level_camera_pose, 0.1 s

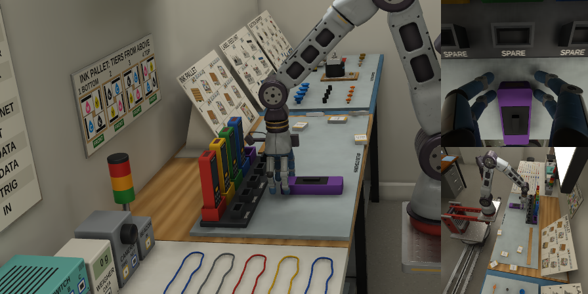R 94 672 1580, 0 100 -1, 25 1 97, 67, tips 18 -42 147, 18 42 147, -18 42 146, -18 -42 147. Base. Camera 1506, -4 33 94, 99 11 0
R523668645500600499525501597067t500500500i500500500m500500500r500500500 B500500500

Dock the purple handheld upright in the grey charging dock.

R523668645500600499525501597063t500504500i500496500m500496500r500504500
